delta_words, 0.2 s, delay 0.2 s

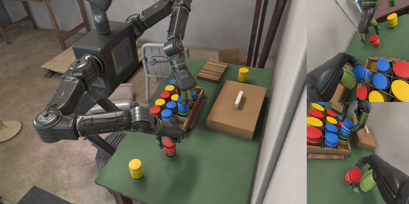R -14 743 630, 0 100 0, 89 0 45, 58, tips 15 11 124, 24 84 125, 7 84 125, -10 40 66, -22 39 60. L 55 691 816, 2 100 0, -33 1 94, 40, tips 15 -18 124, 24 -72 125, 6 -73 126, -10 -43 56, -22 -42 51. Base. Camera 821, -7 65 76, 99 10 0

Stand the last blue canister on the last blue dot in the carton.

R down 4 tipaway 0 open 1t500500500i500500500m500500500r500500499l500500499 L left 1 down 44 away 1 tipaway 0 close 15t501483496i499509498m500509498r500500500l500500500 B500500500
